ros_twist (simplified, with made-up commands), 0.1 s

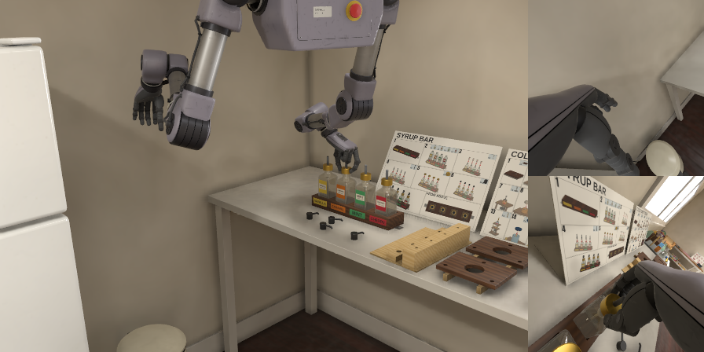R 355 -334 168, 0 0 -100, -82 -57 0, 31, tips 15 23 124, 23 70 125, 5 68 125, -12 43 56, -28 40 51. L 430 331 396, 0 0 -100, -100 0 0, 96, tips 15 12 123, 26 -105 124, 5 -106 125, -16 -106 122, -40 -102 103. Base. Camera -1183 706 703, 87 -40 -29, -43 -90 -4

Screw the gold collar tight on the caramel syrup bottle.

right_twist: {linear: {x: 0.000, y: 0.000, z: 0.004}, angular: {x: 0.00, y: 0.00, z: 0.09}}
right_gripper: {position: 0.032}
right_thumb: {thumb_x: 0.000, thumb_y: 0.000, thumb_z: 0.000}
right_index: {index_x: 0.000, index_y: 0.011, index_z: 0.000}
right_middle: {middle_x: 0.000, middle_y: 0.011, middle_z: 0.001}
right_ring: {ring_x: 0.000, ring_y: 0.000, ring_z: 0.000}
right_little: {little_x: 0.000, little_y: 0.000, little_z: 0.000}
left_twist: {linear: {x: 0.000, y: 0.000, z: 0.000}, angular: {x: 0.00, y: 0.00, z: 0.00}}
left_gripper: {position: 0.096}
left_thumb: {thumb_x: 0.000, thumb_y: 0.000, thumb_z: 0.000}
left_index: {index_x: 0.000, index_y: 0.000, index_z: 0.000}
left_middle: {middle_x: 0.000, middle_y: 0.000, middle_z: 0.000}
left_ring: {ring_x: 0.000, ring_y: 0.000, ring_z: 0.000}
left_little: {little_x: 0.000, little_y: 0.000, little_z: 0.000}
cmd_vel: {linear: {x: 0.000, y: 0.000}, angular: {z: 0.00}}
